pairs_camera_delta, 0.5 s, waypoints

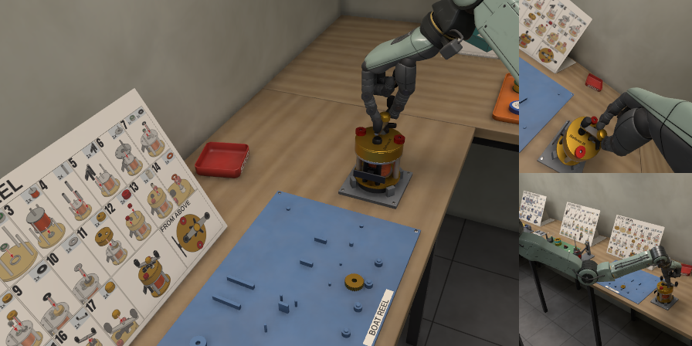R 232 -114 936, 6 80 60, -86 -27 44, 0, tips 7 43 148, 32 68 151, 9 54 84, -13 50 75. Base. Camera 635, -8 -80 -60

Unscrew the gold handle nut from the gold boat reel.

position x=+0 y=+1 z=+1 grip=+7 thumb thumb_x=+2 thumb_y=-6 thumb_z=+0 index index_x=-1 index_y=+7 index_z=+0 middle middle_x=+0 middle_y=+0 middle_z=+0 ring ring_x=+0 ring_y=+0 ring_z=+0 | base forward=+0 left=+0 turn_left=+0.0
